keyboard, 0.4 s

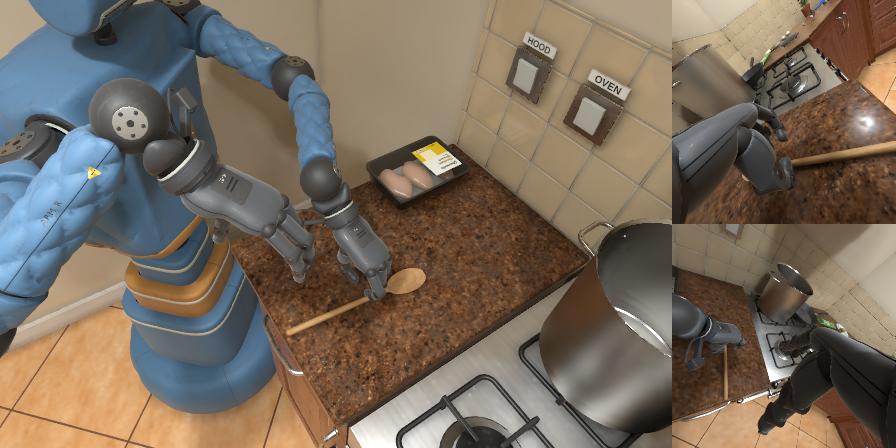R -93 466 354, 0 100 0, 97 0 -23, 96, tips 17 -13 122, 29 106 123, 6 107 125, -18 107 121. L 54 722 448, 6 99 -12, -73 13 67, 13, tips 17 -26 108, 26 -66 109, 6 -44 75, -13 -40 67. Camera 774, 0 77 64, 100 0 0

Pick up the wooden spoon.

L> a1 f19 s6
